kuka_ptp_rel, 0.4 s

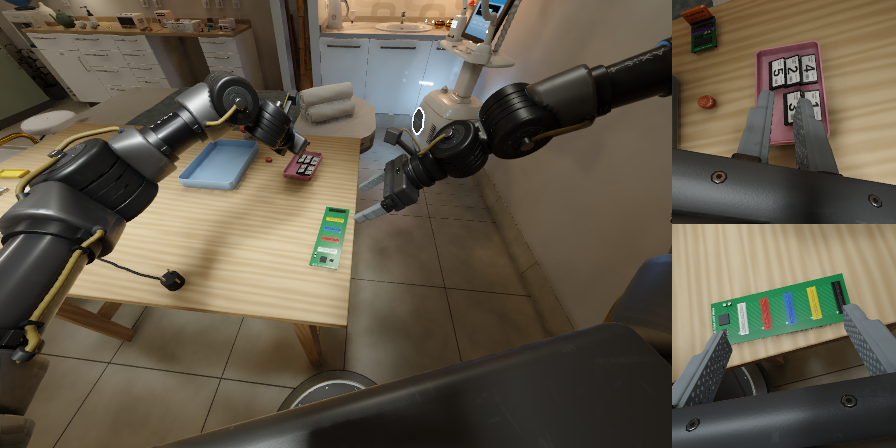R joints -44 137 32 131 -7 2 -77, 475 -155 983, 28 66 -70, 92 -39 0, 92. L joints 88 5 -73 71 -63 -40 -90, 739 -30 991, 73 -24 -64, -58 -73 -38, 18. Torso joints 641. Base. Camera 126 -17 1334, 64 -14 -76, -21 -98 0

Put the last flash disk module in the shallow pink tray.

END
